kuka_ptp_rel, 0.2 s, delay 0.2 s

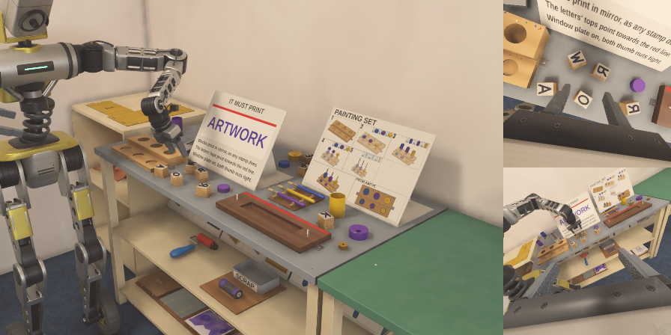R joints 23 46 0 115 -67 84 -32, 388 -172 1141, 10 92 -38, 97 -18 -18, 110. L joints 80 66 -104 117 61 -95 -28, 355 372 920, -3 45 -89, 99 11 2, 60. Torso joints 478. Base. Camera 1905 -589 1579, -71 60 -37, 64 76 0

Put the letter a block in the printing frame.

R: PTP_REL {A1 -0.02, A2 0.01, A3 0.02, A4 0.07, A5 0.00, A6 -0.02, A7 0.03}
L: PTP_REL {A1 -3.96, A2 -1.56, A3 -1.57, A4 2.21, A5 -0.79, A6 -2.56, A7 9.13}
L: GRIP(56.2)
